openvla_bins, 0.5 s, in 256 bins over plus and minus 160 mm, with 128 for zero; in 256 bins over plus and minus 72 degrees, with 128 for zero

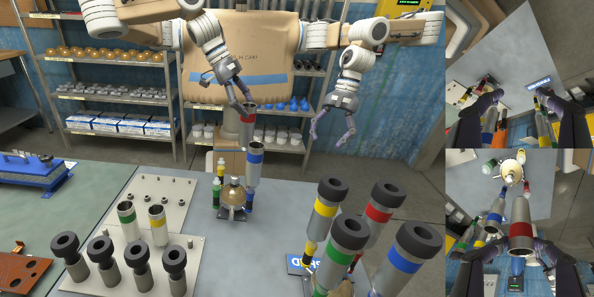R 69 -106 661, 50 82 27, 38 -49 79, 35, tips 0 -24 145, 0 28 146. L 317 -26 721, -24 93 27, 79 34 -51, 54, tips 0 36 146, 0 -35 147. Base. Camera 1357, 3 -84 -54

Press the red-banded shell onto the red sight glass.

145 155 153 128 128 128 40 128 128 129 128 128 128 128 128 128 128 128 128 110 128 128 128 128 128 128 128 128 128
